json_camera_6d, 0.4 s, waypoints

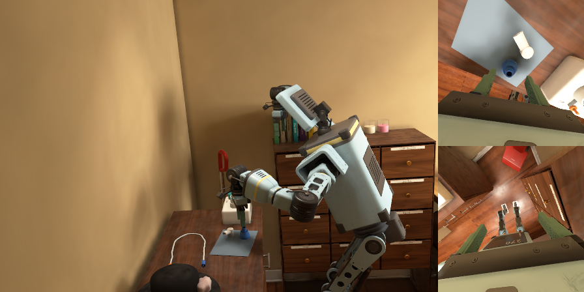R 334 -78 2225, 10 96 25, 42 -27 87, 110. L 96 316 1750, 10 96 26, -14 -24 96, 62. Base. Camera 837, -10 -96 -25
{"right": {"position": [0.334, -0.078, 2.225], "rotation": [-0.901, -0.022, 0.434, 0.423, -0.268, 0.865], "gripper": 0.110}, "left": {"position": [0.096, 0.316, 1.750], "rotation": [-0.985, 0.131, -0.111, -0.141, -0.243, 0.960], "gripper": 0.062}, "base": [0.000, 0.000, 0.000]}

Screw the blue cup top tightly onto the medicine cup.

{"right": {"position": [0.334, -0.078, 2.226], "rotation": [-0.901, -0.022, 0.434, 0.423, -0.268, 0.865], "gripper": 0.110}, "left": {"position": [0.108, 0.370, 1.763], "rotation": [-0.976, 0.140, -0.168, -0.197, -0.225, 0.954], "gripper": 0.062}, "base": [0.000, 0.000, 0.000]}
